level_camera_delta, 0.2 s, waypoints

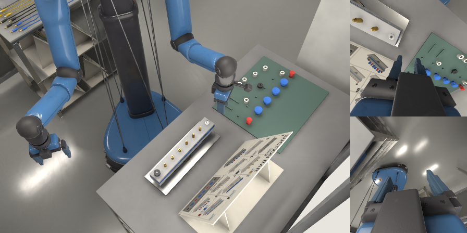R -500 1072 516, 0 100 0, -96 0 -27, 94. L 151 1057 722, 3 100 -7, 42 5 91, 35. Base. Camera 1207, -3 84 54, 100 4 0

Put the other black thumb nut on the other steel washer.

R500500500 L539500537500490499500 B500500500
